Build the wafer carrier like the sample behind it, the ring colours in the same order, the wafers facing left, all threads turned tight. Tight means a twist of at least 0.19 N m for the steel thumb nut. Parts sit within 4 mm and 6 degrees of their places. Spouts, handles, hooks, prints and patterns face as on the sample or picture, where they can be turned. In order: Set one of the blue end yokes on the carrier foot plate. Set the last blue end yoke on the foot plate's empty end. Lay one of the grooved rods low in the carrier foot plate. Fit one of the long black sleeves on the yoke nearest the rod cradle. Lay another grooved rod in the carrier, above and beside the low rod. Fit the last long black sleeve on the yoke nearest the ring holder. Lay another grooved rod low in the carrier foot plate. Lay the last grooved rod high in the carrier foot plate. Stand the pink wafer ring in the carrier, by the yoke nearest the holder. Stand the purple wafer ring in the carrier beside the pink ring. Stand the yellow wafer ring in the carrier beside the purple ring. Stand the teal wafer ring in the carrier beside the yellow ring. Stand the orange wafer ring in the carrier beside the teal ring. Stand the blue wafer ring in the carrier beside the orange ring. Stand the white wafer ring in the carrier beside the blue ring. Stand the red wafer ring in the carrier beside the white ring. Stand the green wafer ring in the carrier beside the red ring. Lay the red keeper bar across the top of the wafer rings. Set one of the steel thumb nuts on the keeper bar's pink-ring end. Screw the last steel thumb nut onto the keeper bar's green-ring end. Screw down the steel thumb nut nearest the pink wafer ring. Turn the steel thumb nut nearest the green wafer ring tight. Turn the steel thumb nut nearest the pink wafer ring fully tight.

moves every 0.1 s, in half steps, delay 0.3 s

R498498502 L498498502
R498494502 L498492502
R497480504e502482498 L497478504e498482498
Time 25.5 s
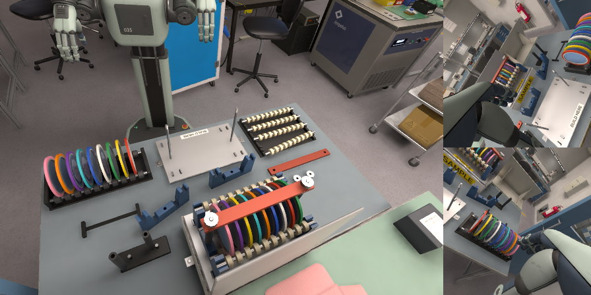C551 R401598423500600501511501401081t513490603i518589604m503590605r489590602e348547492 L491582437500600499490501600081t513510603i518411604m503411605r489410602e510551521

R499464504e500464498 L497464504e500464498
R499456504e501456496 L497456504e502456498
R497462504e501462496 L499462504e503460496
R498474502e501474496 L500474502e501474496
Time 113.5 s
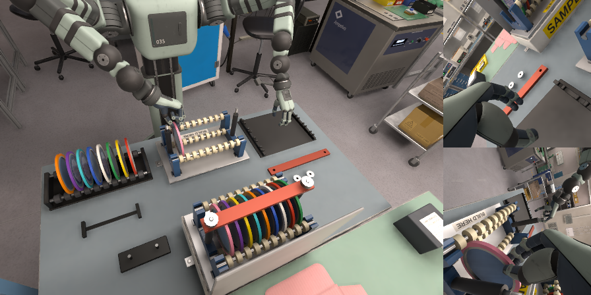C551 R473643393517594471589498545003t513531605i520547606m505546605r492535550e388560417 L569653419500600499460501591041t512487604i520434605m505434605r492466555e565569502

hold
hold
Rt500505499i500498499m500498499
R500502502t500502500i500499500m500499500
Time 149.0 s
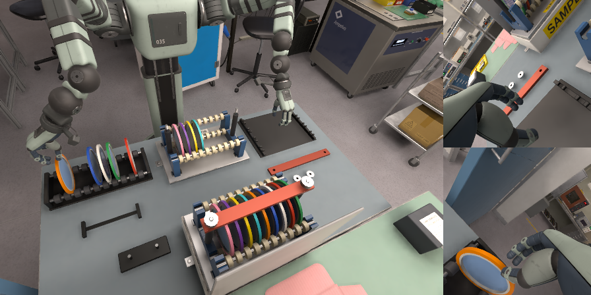C551 R391644354498600499408498462012t513527605i520552606m505551605r492534555e405557417 L569653419500600499459501591041t512487604i520434605m505434605r492466555e565569502

R497512504
R497506504
hold
hold
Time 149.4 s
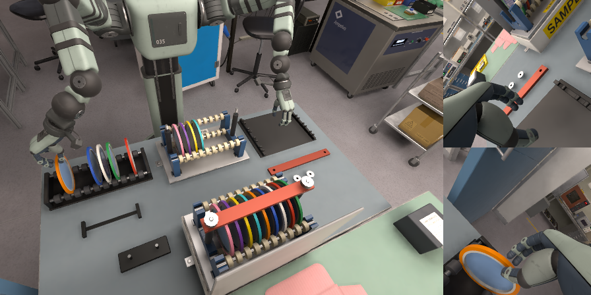C551 R391647354499600499408498462012t513527605i520552606m505551605r492534555e405558416 L569653419500600499460501591041t512487604i520434605m505434605r492466555e565569502

R500500502t500505500i500496500m500497501
Rt500506500i500494500m500496501
Rt500506500i500494500m500495500
Rt500506500i500494500m500494500
Rt500503499i500498499m500498499
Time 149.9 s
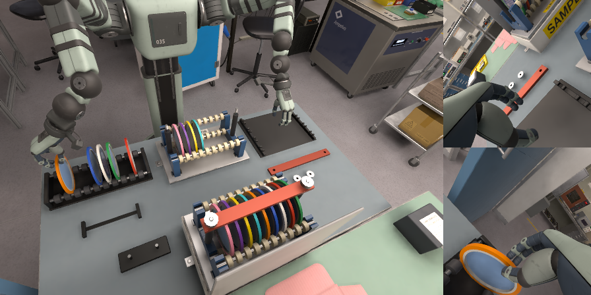C551 R391648354499600500408498462006t513530605i520549606m505549606r492534555e405559416 L569653419500600499460501591041t512487604i520434605m505434605r492466555e565569502

Rt500508497i499496498m500497498r500500499
Ri499497498r500500497
R498500502
R498496502t501507498
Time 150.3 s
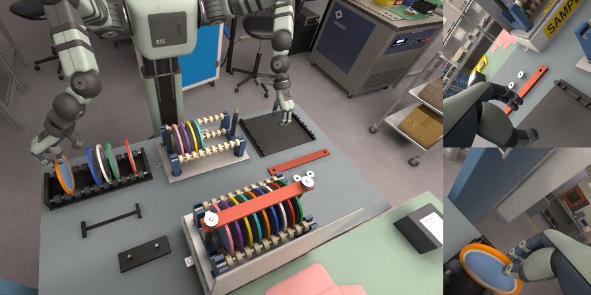C551 R392648354499600499408498462003t513531605i520546606m505547606r492534555e405559416 L569653419500600499460501591041t512487604i520434605m505434605r492466555e565569502

R498480502r500500498
R498462502
R498442502500498500500
R499426504500492500500r500501499
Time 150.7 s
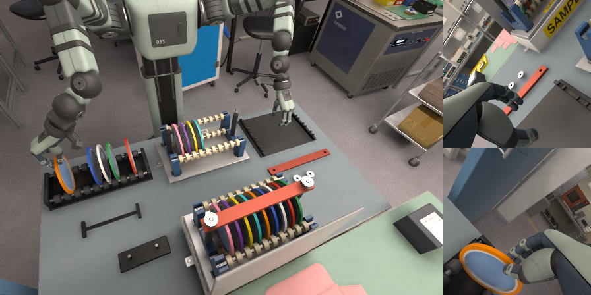C551 R391647354498600500408498462003t513531605i520546606m505547606r492534552e405558417 L569653419500600499460501591041t512487604i520434605m505434605r492466555e565569502

R503414505500480500500e486456536
R509408507500466500500
R526412514500448500500
R545420523500436500500
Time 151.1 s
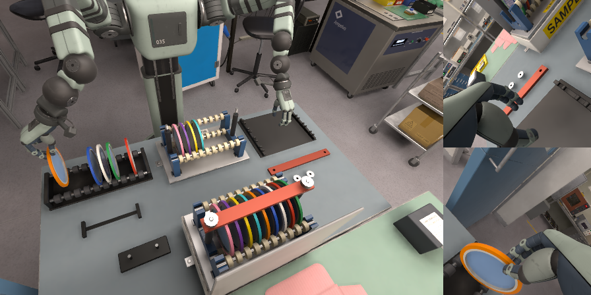C551 R392632354499600499411498455003t513531605i520546606m505547606r492535550e403550423 L569653419500600499460501591041t512487604i520434605m505434605r492466555e565569502

R564436532498430500500
R577448536498430500500
R585456537500430500500
R587460538500430500500
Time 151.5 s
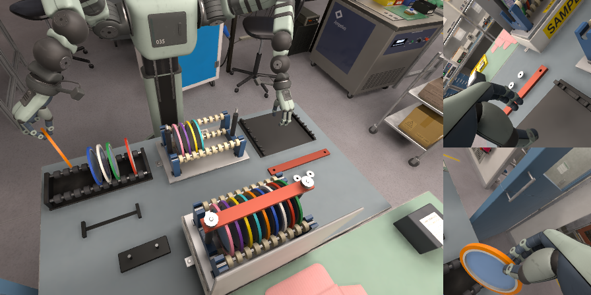C551 R401615358499600498438498421003t513531605i520546606m505547606r492535550e396538437 L568652419500600499459501591041t512487604i520434605m505434605r492466555e565569502

R589466538500428500500
R589470540500428500500e460500520
R591474540500428500500e452514499
R593476539500428498500e459516488
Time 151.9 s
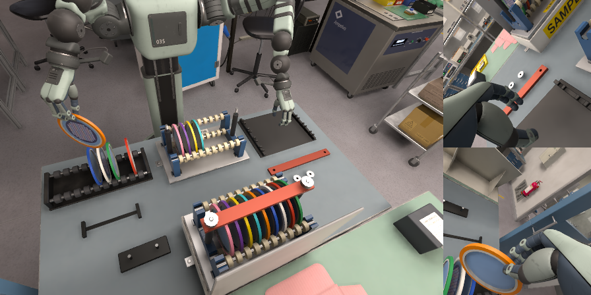C551 R419607366500600497486497401003t513531605i520546606m505547606r492535550e389533448 L569653419500600499460501591041t512487604i520434605m505434605r492466555e565569502

R593476539500430498500e478512486
R593476539500430498500
R595476539500428500500
R595478541500428500500
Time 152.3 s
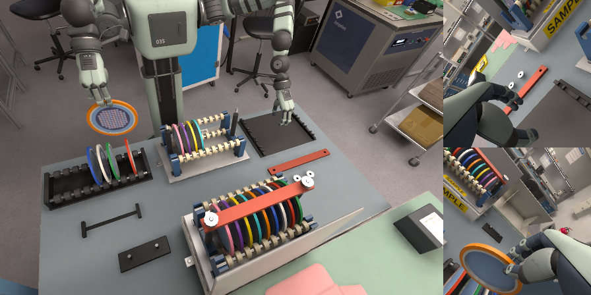C551 R439602375502600497538497408003t513531605i520546606m505547606r492535550e381535448 L568652419500600499460501591041t512487604i520434605m505434605r492466555e565569502

R593478541498430498500
R593480539500430498500
R593490539500428498500
R593502539500428498500
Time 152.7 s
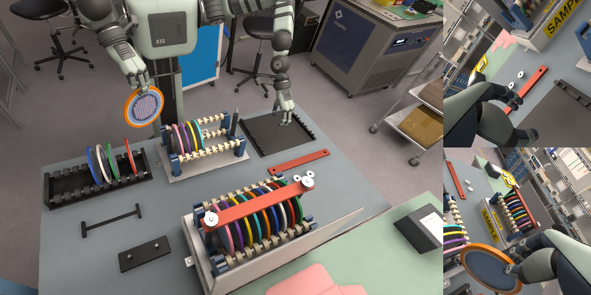C551 R462596384503600498583496445003t513531605i520546606m505547606r492535550e384536444 L569653419500600499460501591041t512487604i520434605m505434605r492466555e565569502

R591510538500430498500
R589518540500430500500
R581532537500434498500
R570546531500442498500
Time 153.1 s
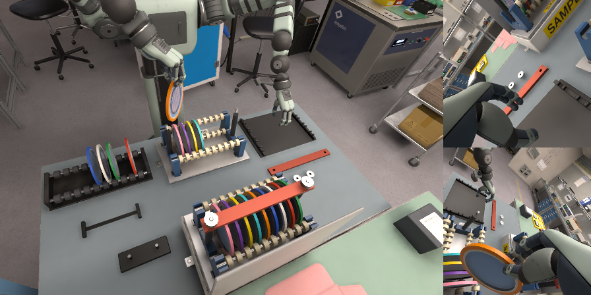C551 R480597392504600500599496489003t513531605i520546606m505547606r492535550e395540435 L569653419500600499459501591041t512487604i520434605m505434605r492466555e565569502

R547570521500458498500
R524594514500470498500
R507608507500482498500t502507498r500500499
R497608504500488500500
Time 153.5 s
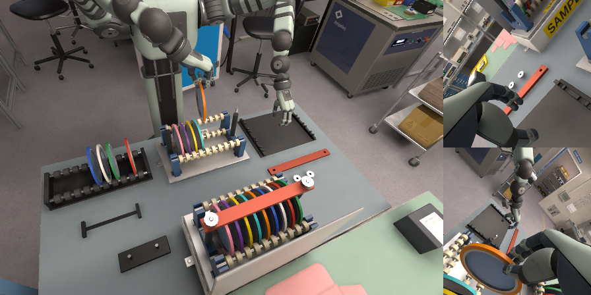C551 R495607398504600502595496530003t513531605i520546606m505547606r492535550e409547426 L569653419500600499459501591041t512487604i520434605m505434605r492466555e565569502

R496588501
R496564501500496500500
R496532501
hold
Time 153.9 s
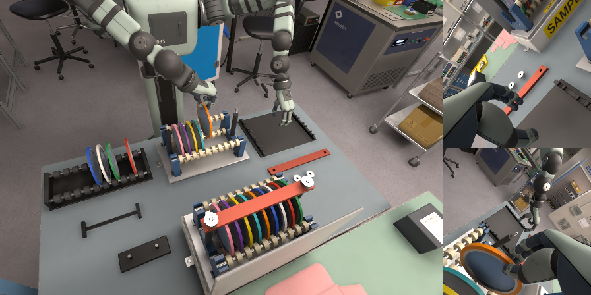C551 R496629399504600503591495540003t513531605i520546606m505547606r492535549e415555420 L569653419500600499460501591041t512487604i520434605m505434605r492466555e565569502

hold
hold
R498498502
R498500502
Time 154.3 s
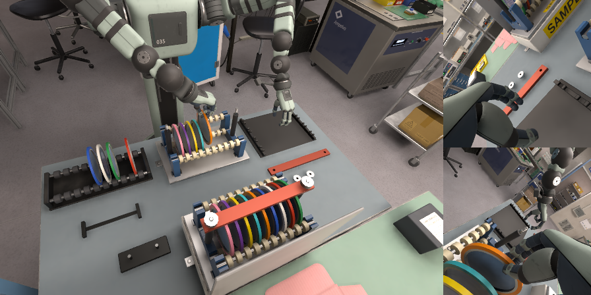C551 R496633399504600503591495541003t513531605i520546606m505547606r492535549e416557418 L569653419500600499460501591041t512487604i520434605m505434605r492466555e565569502

R496502501498502502500
R496508501
R496512501498502502500
R496516501
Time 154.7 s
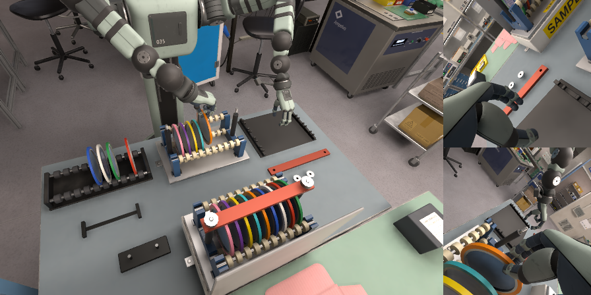C551 R496634399504600502591496541003t513531605i520546606m505547606r492535549e416557419 L569653419500600499459501591041t512487604i520434605m505434605r492466555e565569502

R496520501e502518488
R496526501
R496526501
R498524502
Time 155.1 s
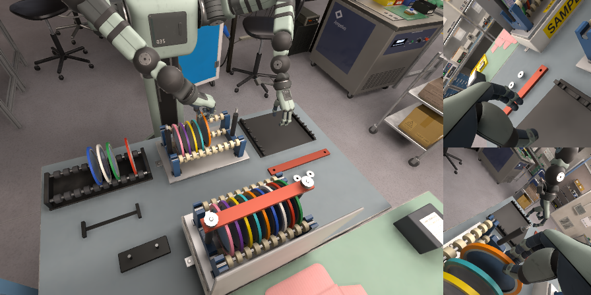C551 R496637399503600501592497540003t513531605i520546606m505547606r492535549e417558418 L569653419500600499460501591041t512487604i520434605m505434605r492466555e565569502

R497522504 L498498502
R498514502
hold
hold
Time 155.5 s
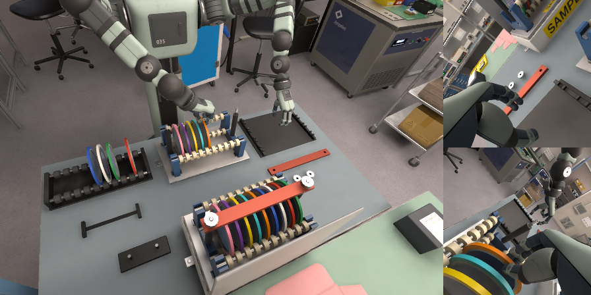C551 R496643399503600501592497540003t513531605i520546606m505547606r492535549e417561416 L569653419500600499460501591041t512487604i520434605m505434605r492466555e565569502

hold
hold
R498500502t500506498i499497499m500498499
Rt500502500i500499500m500499500
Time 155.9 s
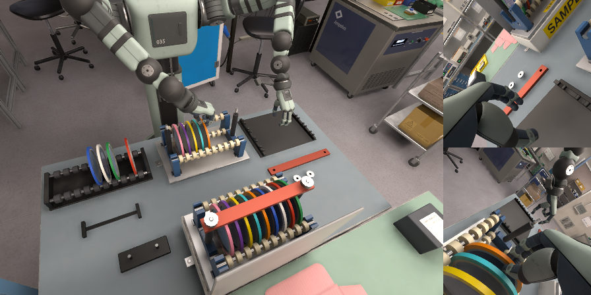C551 R496644399503600501592497540003t513531605i520546606m505547606r492535549e418562416 L569653419500600499460501591041t512487604i520434605m505434605r492466555e565569502

Rt500499500i500501500m500501500
R496498501500502500500
R492486499500506500500t500499500i500501500m500501500
R484470496500514500500t500499500i500501500m500501500
R469460493500530500500t500497500i500503500m500503500
R453458489500546500500t500496500i500504500m500504500
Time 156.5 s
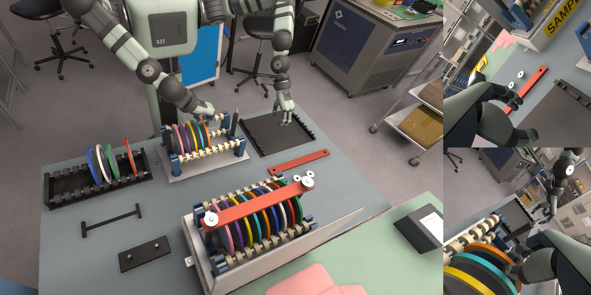C551 R496643399503600501592497539006t513530605i520548606m505548606r492535549e417561416 L569653419500600499460501591041t512487604i520434605m505434605r492466555e565569502

R442462485500558500500m500503500r500499502
R434466480500566500500t500499499r500499504
R432470479500570500500m500500499r500499505
R432470479500570500500
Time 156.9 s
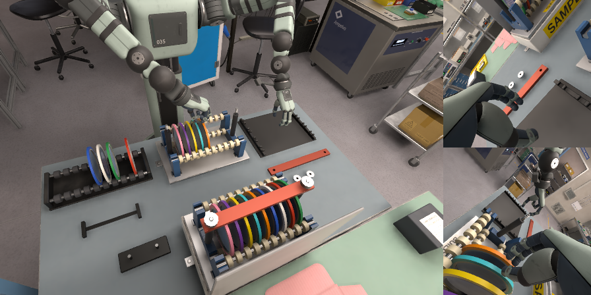C551 R489636396503600500599497514012t513527605i520551606m505552606r492535549e406552421 L569653419500600499460501591041t512487604i520434605m505434605r492466555e565569502

R433476477498570500500r500500502
R433482477498570500500i499499499
R431492475500570500500t499501500r500500501
R429500473502570500500
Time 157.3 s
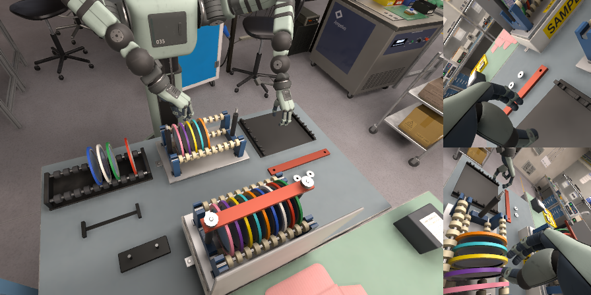C551 R475629391503600499593497463013t513526604i521552606m505552605r492533554e395545429 L569653419500600499460501591041t512487604i520434605m505434605r492466555e565569502

R429504473500572500500e508488515
R429506473500572500500
R431506473500570500500
R430506471500570500500
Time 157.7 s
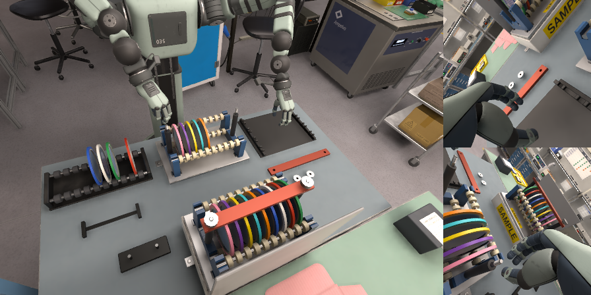C551 R461629385502600498562497422012t512527604i520551605m505552605r492533555e393540434 L569653419500600499460501591041t512487604i520434605m505434605r492466555e565569502

R429506473500570500500
R431508473500570500500
R432512471500570500500
R432516471500570500500
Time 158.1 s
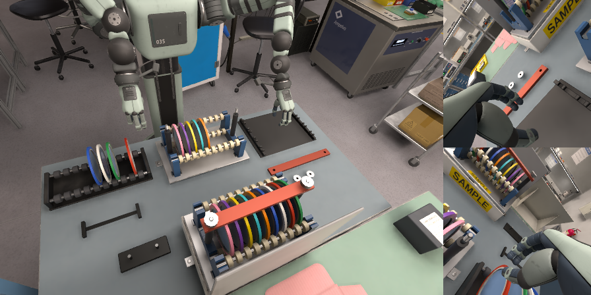C551 R446630379501600497515497401012t512527604i520551605m505552605r492533555e399539436 L569653419500600499460501591041t512487604i520434605m505434605r492466555e565569502

R431518473500570500500
R431520473500572500500
R433520473500572500500
R433520473500568500500
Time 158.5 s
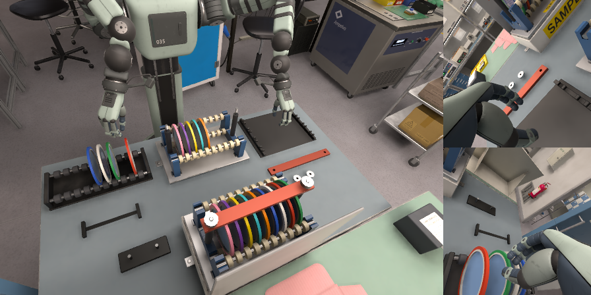C551 R430633371499600498457498410012t512527604i520551605m505552605r492533555e407541433 L569653419500600499460501591041t512487604i520434605m505434605r492466555e565569502

R437522476500564500500
R443526479500558500500
R458526485500542500500
R475522492500526500500
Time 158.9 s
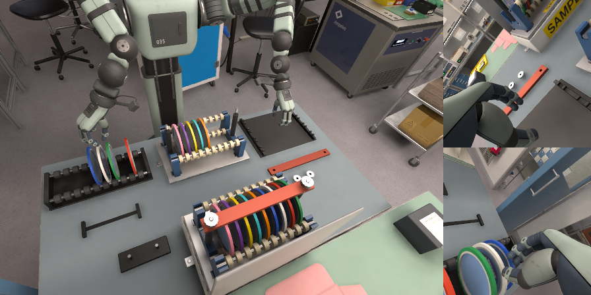C551 R418637366498600499422498437012t512527604i520551605m505552605r492533555e412548425 L569653419500600499460501591041t512487604i520434605m505434605r492466555e565569502

R486512498500512500500
R496504501
hold
hold
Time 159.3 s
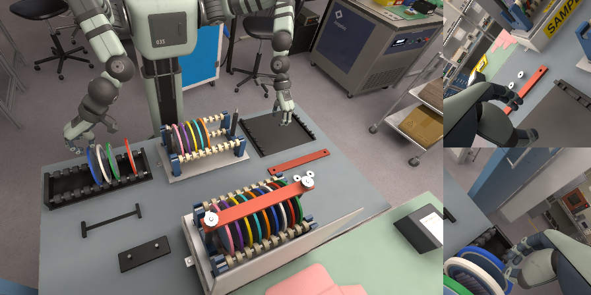C551 R411643363498600500408498462012t512527604i520551605m505552605r492533555e414554420 L569653419500600499460501591041t512487604i520434605m505434605r492466555e565569502

R498506502
R498512500
R500516502
R500516502
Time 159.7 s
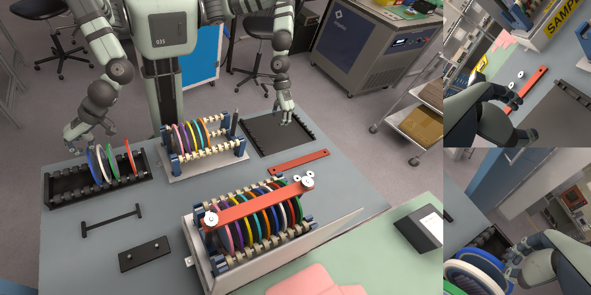C551 R411643363498600500408498462012t512527604i520551605m505552605r492533555e414555420 L569653419500600499459501591041t512487604i520434605m505434605r492466555e565569502

R500514502
R498512502
hold
hold
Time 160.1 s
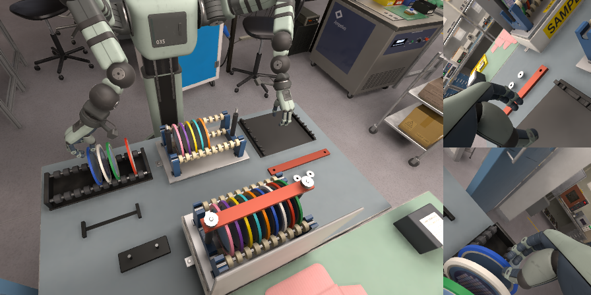C551 R411646362498600500408498462012t512527604i520551605m505552605r492533555e415556419 L569653419500600499460501591041t512487604i520434605m505434605r492466555e565569502

hold
R498500502t500503500i500498500m500497500
Rt500504500i500496500m500496500
Rt500504500m500495500
R498500502t500504500i500496500m500495500
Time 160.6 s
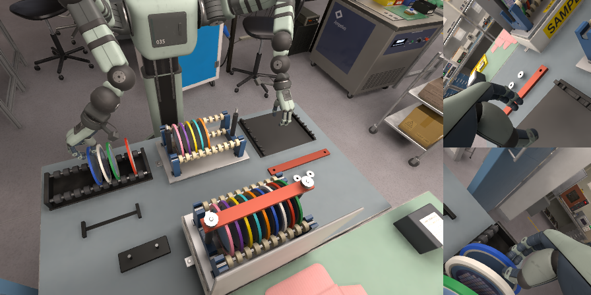C551 R411648362498600500408498462009t512529604i520550605m505551605r492533555e415557418 L569653419500600499460501591041t512487604i520434605m505434605r492466555e565569502

Rt500499500i500496500m500495500
Rt500501500i500498500m500499500
Rt501506498m500499499r500500499
Rt501509497i500500499r500500498
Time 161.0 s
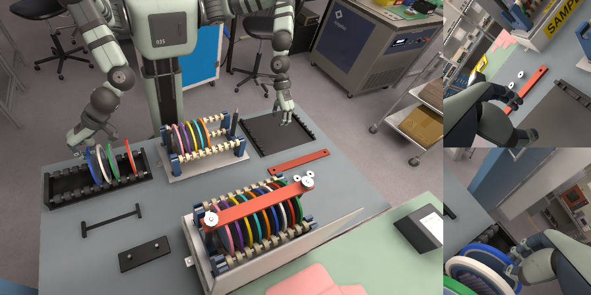C551 R411648362498600500408498462004t512530605i520547605m506547606r492533555e415557418 L569653419500600499460501591041t512487604i520434605m505434605r492466555e565569502

Ri500498499m499497499r500500497
Rt501507498i499497499
R498490502t500506499m500496498r500500498
R500472502m500496498r500500498
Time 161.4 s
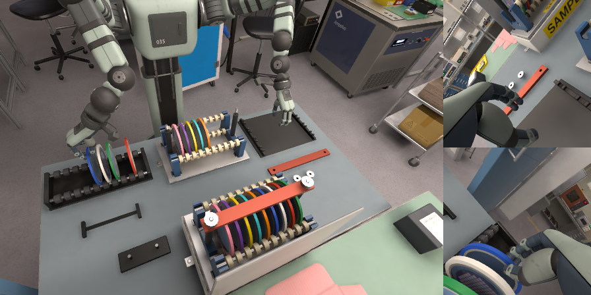C551 R411648362498600500408498462003t513532604i520547605m506547606r492534553e415557418 L569653419500600499459501591041t512487604i520434605m505434605r492466555e565569502

R500450502
R498434502500496500500
R497422504500486500500r500501499
R497414504500474500500
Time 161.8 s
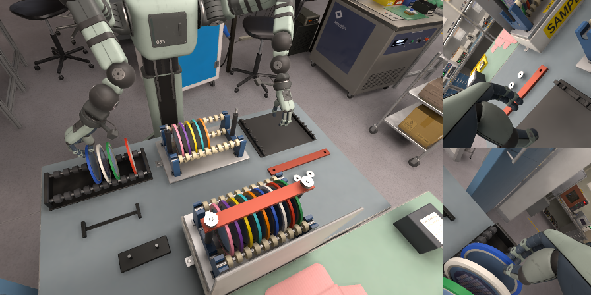C551 R411643362498600500408498462003t512531605i520547605m505547605r492534551e414554421 L569653419500600499460501591041t512487604i520434605m505434605r492466555e565569502

R499410504498458500500
R505408505498442500500e446446558
R519414511500432500500
R538428518500430500500
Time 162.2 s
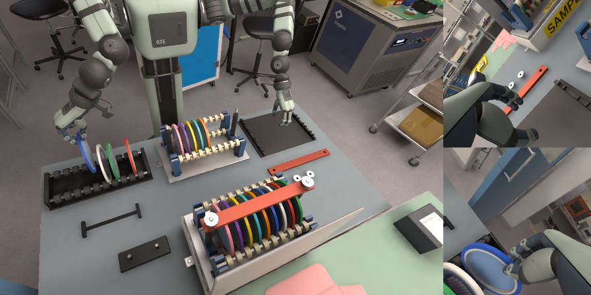C551 R411625362498600499417498445003t512531605i520547605m505547605r492534550e409543430 L569653419500600499460501591041t512487604i520434605m505434605r492466555e565569502

R559444525500430500500
R574456530498430500500
R582464531498428500500
R586468534500428500500
